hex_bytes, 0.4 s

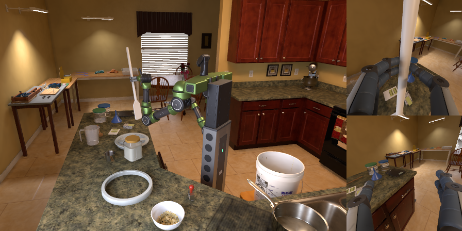R -27 698 2322, -78 9 62, 62 0 78, 126, tips 0 -75 146, 12 74 147, -12 74 147. L -353 418 2048, -81 19 55, 56 0 83, 15, tips 0 17 144, 12 -16 146, -12 -16 146. Base. Camera 1859, 0 35 94, 100 -1 0

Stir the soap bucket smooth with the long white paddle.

8008008007FE8207F50008008008008008008008008008009E1C907B541A8BC89CFE8800800800800800800800800800800800800
